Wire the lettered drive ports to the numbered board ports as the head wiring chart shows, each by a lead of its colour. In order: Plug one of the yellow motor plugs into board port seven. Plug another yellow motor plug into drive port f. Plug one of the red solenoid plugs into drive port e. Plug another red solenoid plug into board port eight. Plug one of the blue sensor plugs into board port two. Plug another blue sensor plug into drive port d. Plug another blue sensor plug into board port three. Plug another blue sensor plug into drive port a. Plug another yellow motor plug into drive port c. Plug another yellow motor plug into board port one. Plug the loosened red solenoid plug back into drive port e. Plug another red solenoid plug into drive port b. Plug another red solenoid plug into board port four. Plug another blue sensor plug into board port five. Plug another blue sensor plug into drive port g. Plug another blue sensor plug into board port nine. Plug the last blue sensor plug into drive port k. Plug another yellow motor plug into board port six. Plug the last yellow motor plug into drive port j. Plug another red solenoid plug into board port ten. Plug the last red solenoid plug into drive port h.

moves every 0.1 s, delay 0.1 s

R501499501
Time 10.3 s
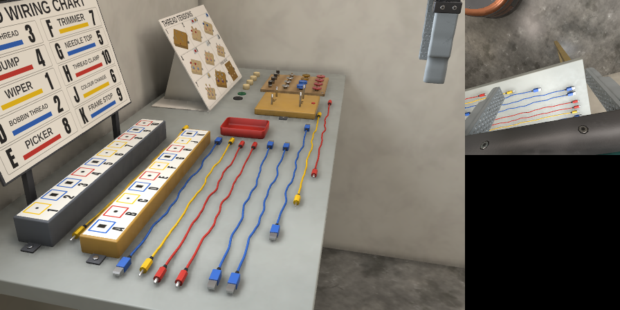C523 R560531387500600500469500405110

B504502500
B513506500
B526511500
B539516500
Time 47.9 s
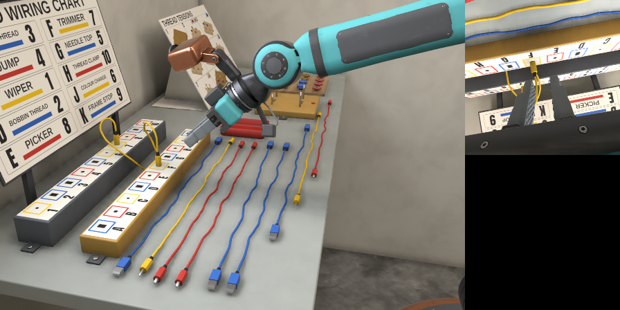C523 R481585462431571513481499402021

R512492473495521480500
R512493467493525477500
R510495461490529475500
R509498457488531475500
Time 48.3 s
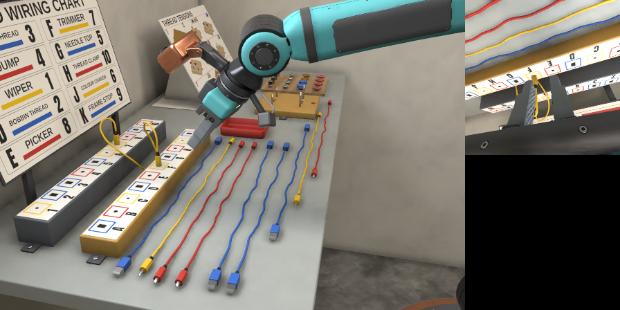C523 R484582451455587521455499411021

R507501455485531476500
R505503453483532478500
R504504453481532480500
R503506452480532482500
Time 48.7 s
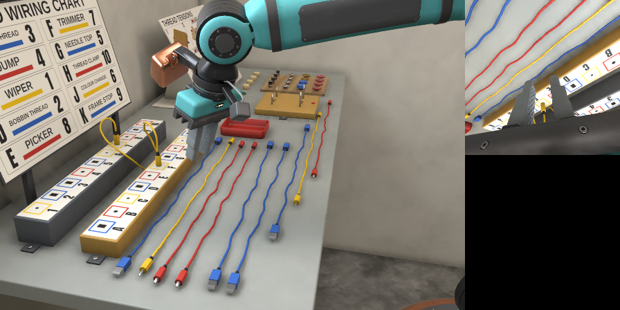C523 R486583438482597517428499430021

R502508452478532485500
R501509452477533487500
R500511452475533489500
R500512452475533491500
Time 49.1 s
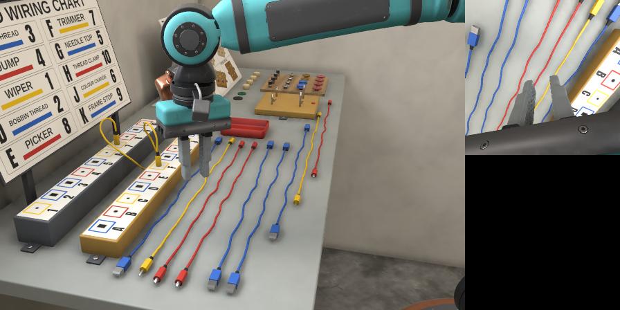C523 R486586422501600496407499462021

R499514453475533494500
R499515454475532497500
R499515458477530500500
R500516463479526501500
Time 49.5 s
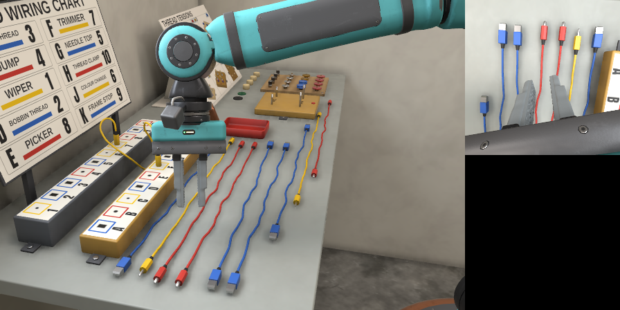C523 R485592405499594465400500504021

R500516470484521502500
R499516476488515502500
R499511485493509502500
R500506492496505501500
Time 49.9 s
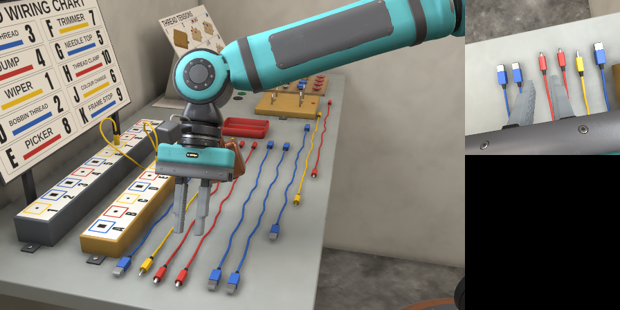C523 R484597396489587453403500524021

hold
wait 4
R500498501
R501498502
hold
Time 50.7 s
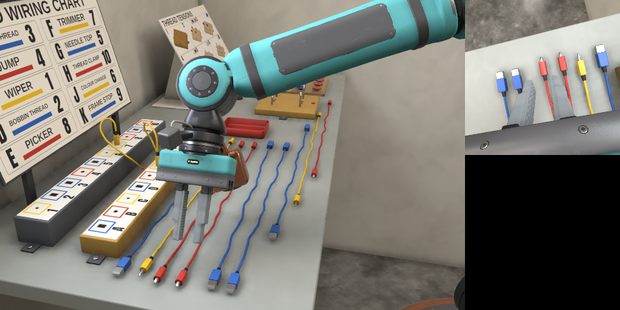C523 R484598396488587452403500526021

R501499501
hold
hold
R500504495
R499509490
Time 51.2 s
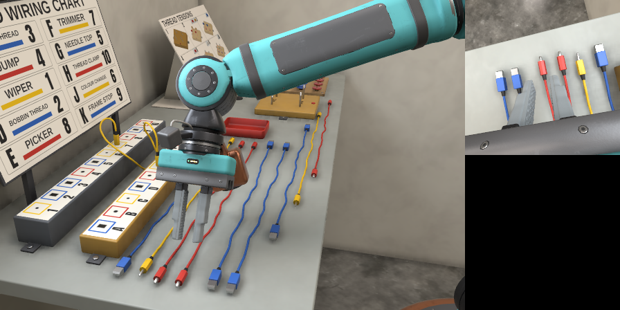C523 R484598396488587452403500526021

R497516485
R497520484
R497521487
R499520490
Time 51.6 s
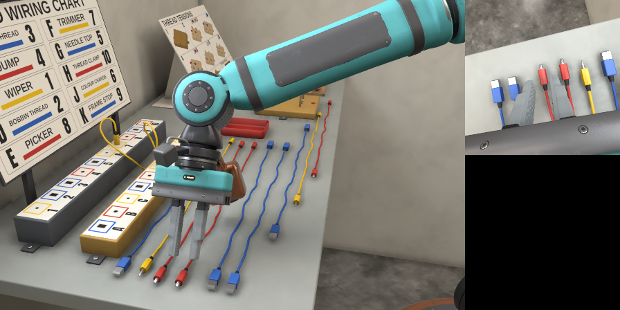C523 R483605391488587452403500525021

R499517494
R500512497
R501507499
hold
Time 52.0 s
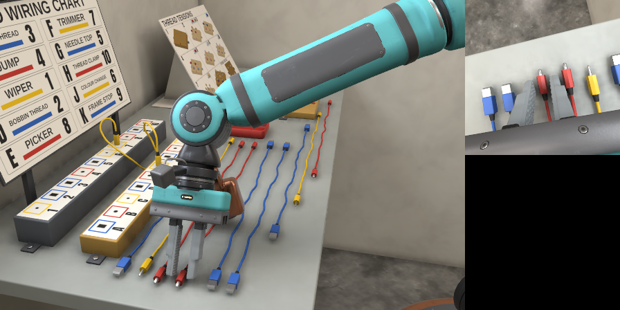C523 R482610389488587452403500525021

R501500501
R501500501500500500479
hold
hold
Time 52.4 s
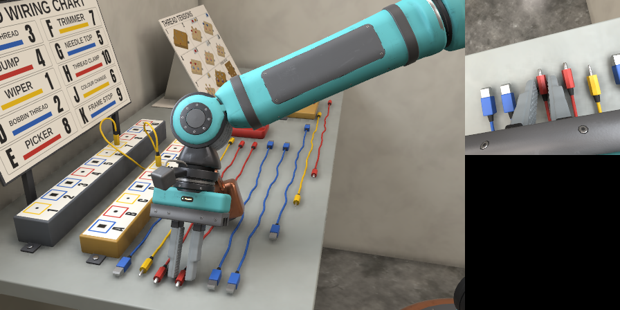C523 R482610389487587452403500525011

hold
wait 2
R501490501500499500500
R501480504502498500500
R500469513508493499500
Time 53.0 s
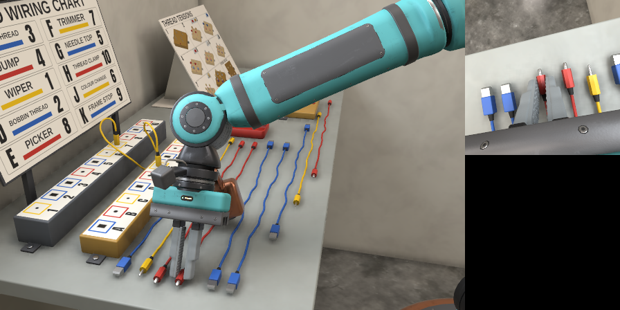C523 R482608389488587452403500525011

R498465523515487498500
R495466534523481497500
R493470541528478497500
R492474547532476499500
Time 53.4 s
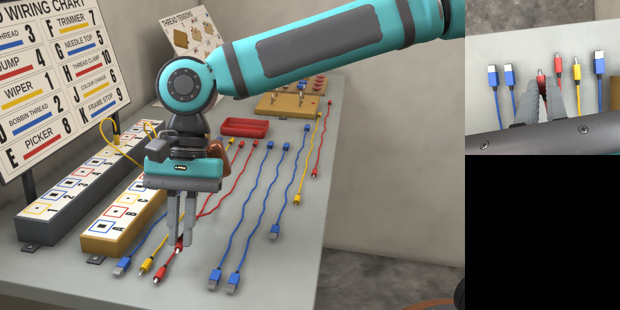C523 R481597399498596471400499506011

R490478549533475502500
R489481550534474505500
R488483550533473507500
R487487551533473510500
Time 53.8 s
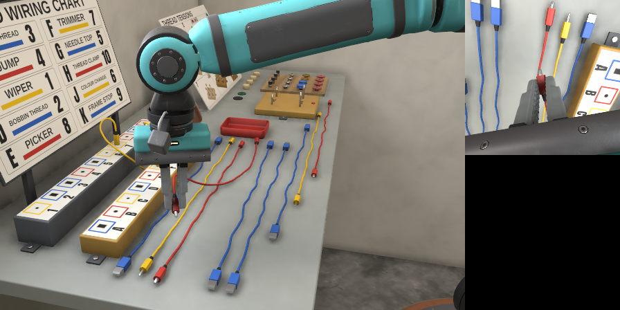C523 R478591415498600508403500476011

R486489551532473512500
R485492551531473515500
R484494551529473517500
R483497551527473520500
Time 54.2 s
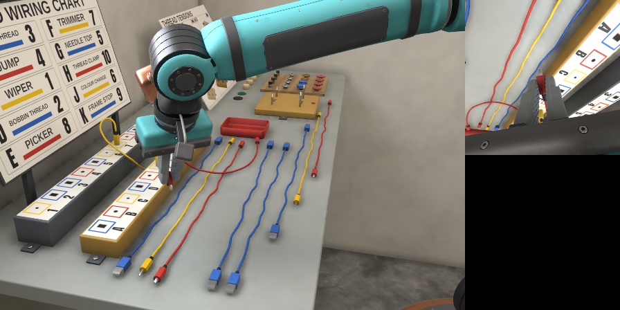C523 R472588432476589538415500447011

R482499550525472522500
R482503548523472523500
R482506546520472523500
R482510540516475521500
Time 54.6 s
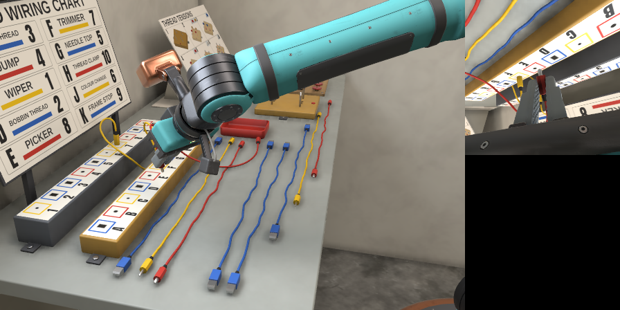C523 R466589449443567548436500424011

R483513533512478518500
R485515523508484513500
R487515515505489508500
R492511507502494504500
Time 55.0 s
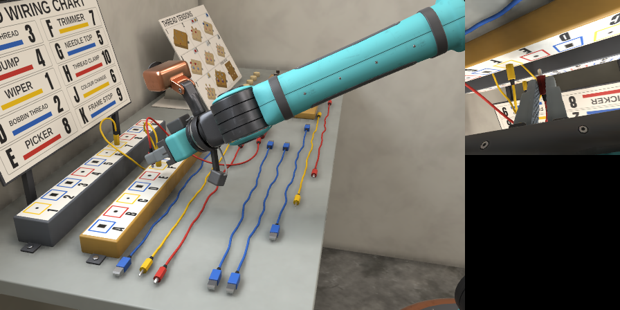C523 R460593459424550541453500412011

R496506503
R500501501500499501500
hold
hold
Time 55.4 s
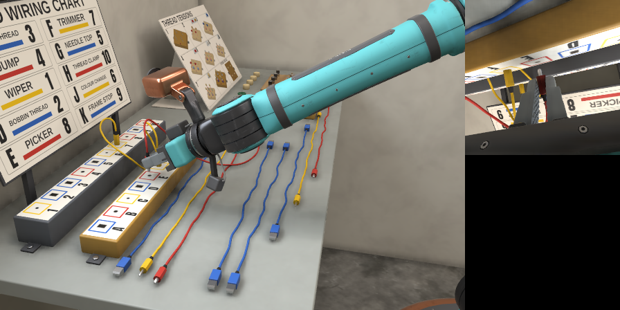C523 R459595459422549539455500411011

hold
R501501500
R501504501500500501500
R501506501
R501506501
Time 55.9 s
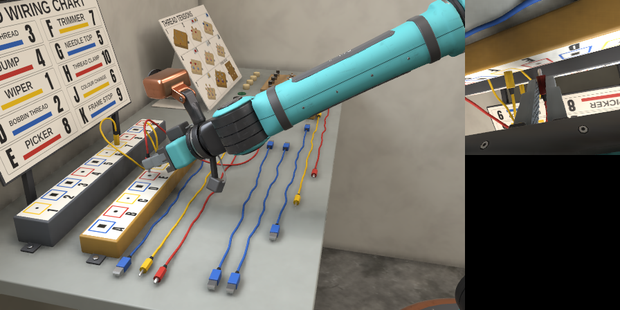C523 R459596460422549539455500411011

R501506500
R501506500
R501507500
R501509500
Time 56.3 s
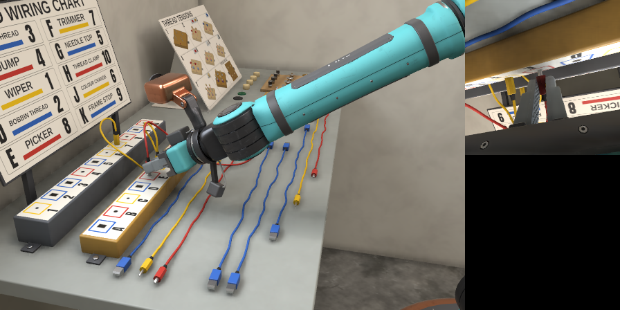C523 R459598459421548539455500411011

R501510501
R501510501
R501510501
R501505501
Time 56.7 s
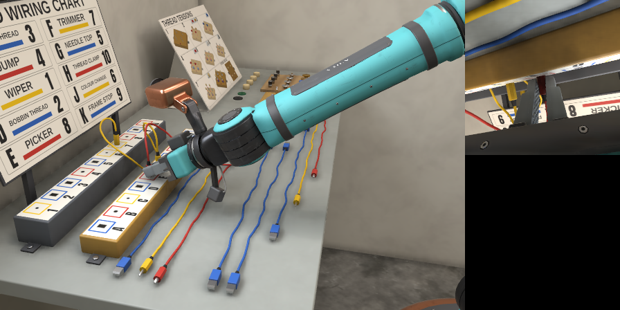C523 R459600459421547539455500411011

R501501501
R501498501
R501497501
hold
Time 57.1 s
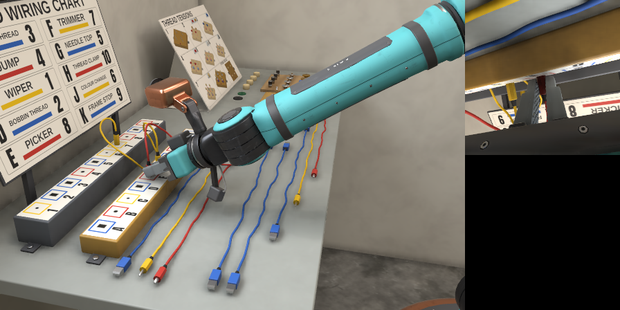C523 R459600459422548539455500411011

hold
hold
hold
hold
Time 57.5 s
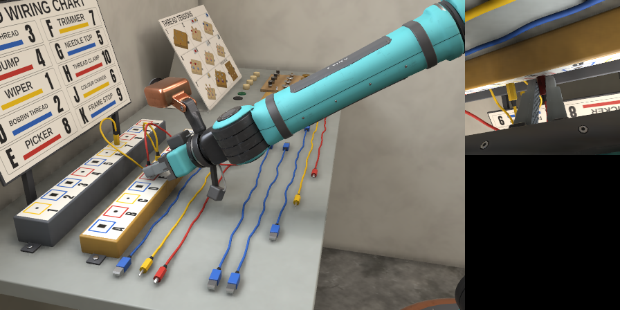C523 R459600459422549539455500411011

hold
hold
hold
R501497501500500500517
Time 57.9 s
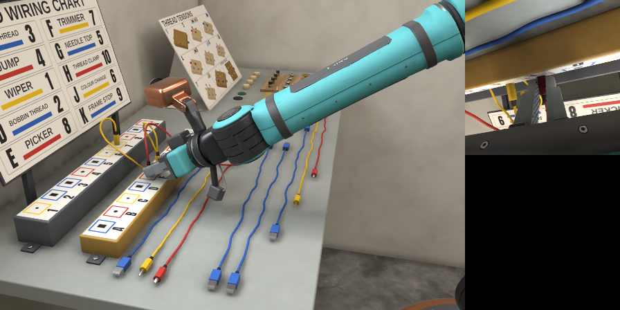C523 R459600459422549539455500411011

hold
hold
hold
hold
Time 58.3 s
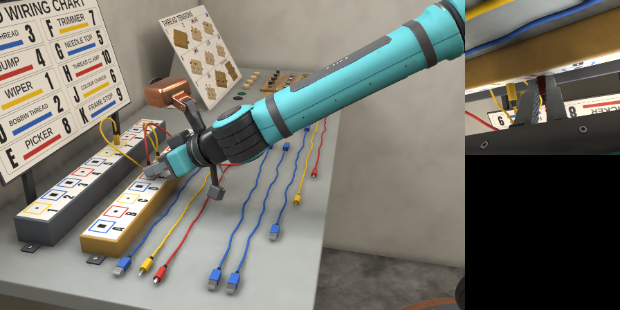C523 R459600459422549539455500411011

hold
hold
hold
R502497499
R508491496
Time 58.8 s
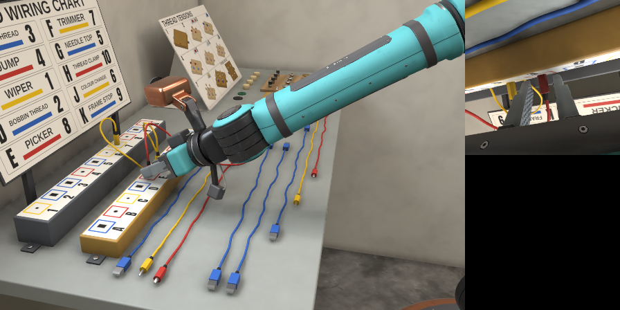C523 R459600460422549539455500411028

R516484493500500500493
R526475492499498497500
R531471492498496494500
R530472496497494492500
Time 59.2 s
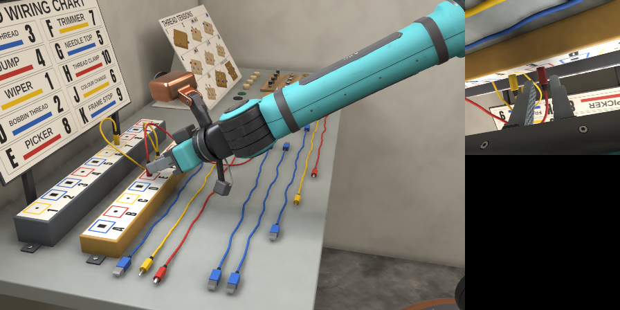C523 R465594457422550538456500410021

R525478500496493490500
R521482503496493489500
R519484504496492489500
R520484504496492489500
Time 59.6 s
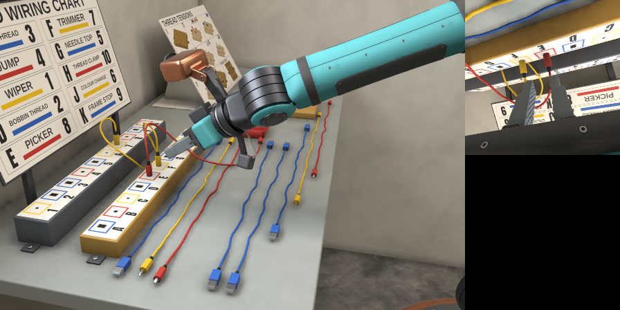C523 R473587457426560530463501407021

R520484507495490487500
R521486512495487484500
R521486515495485482500
R523486520496482478500
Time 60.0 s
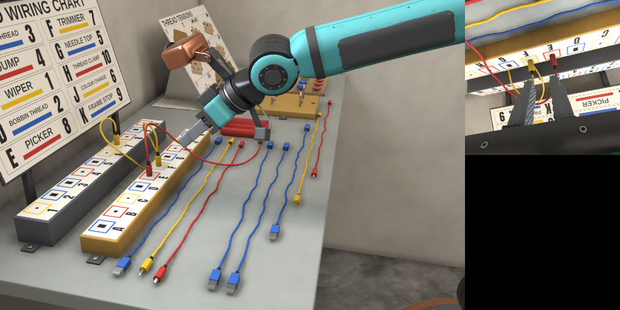C523 R479583460432571520472501404021

R526485525496478474500
R527486532498475471500
R527488537499473469500
R527491540502472469500
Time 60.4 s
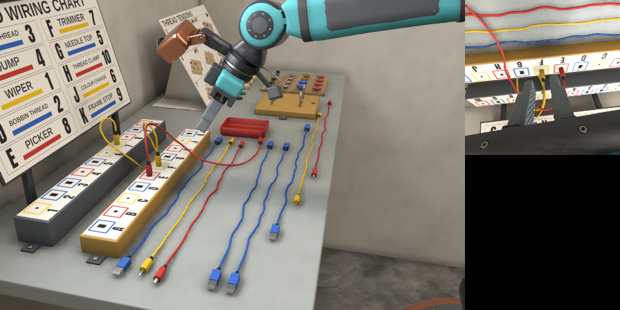C523 R488578469456590501499501400021

R527493542505472470500
R526496543508472471500
R526497544510471471500
R525499544512471472500
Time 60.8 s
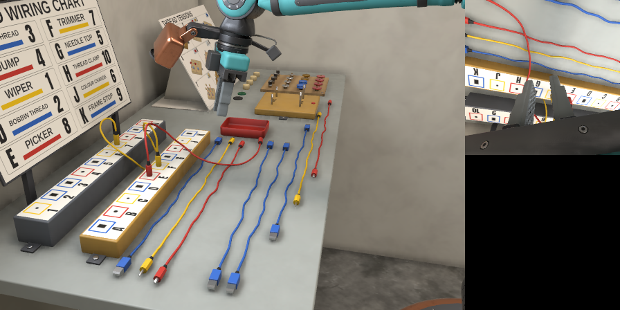C523 R497576483489599497532501405021

R524501545515471474500
R524503544517471476500
R524505544518471478500
R522508541518473481500
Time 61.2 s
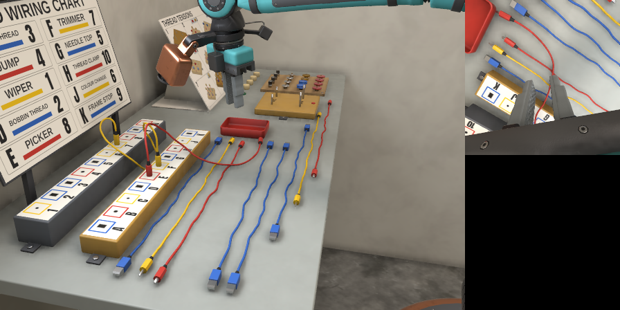C523 R504577496514599511559500419021

R519510536517476484500
R516511530515480488500
R513512523512485492500
R509510516508490496500
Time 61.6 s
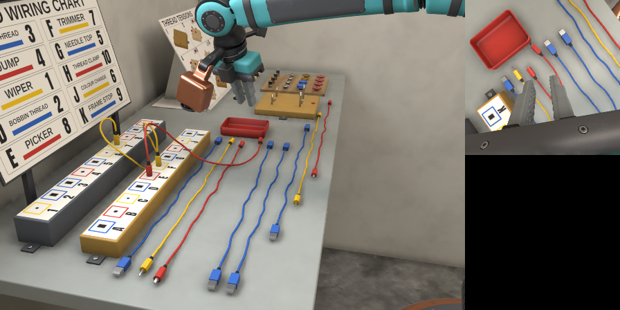C523 R511581509526590536581499442021

R505506509505495498500
hold
hold
hold
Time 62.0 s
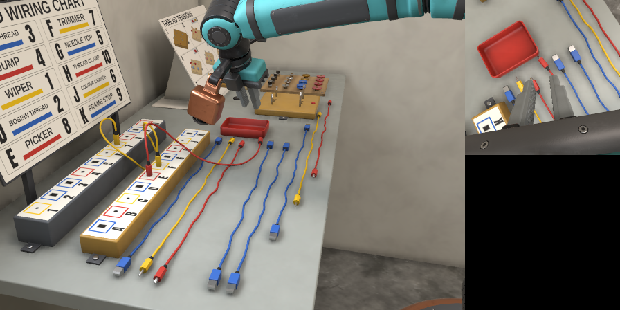C523 R513583512527587542585500447021

R501500500
R503505501500498500500
R505512503500496500500
R507518506500491500500
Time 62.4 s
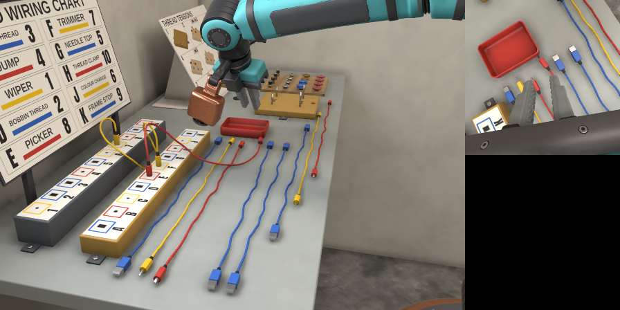C523 R513584513526587542585500448021

R508521509500487500500
R508523511500483500500
R509524513500481501500
R509526515500479501500
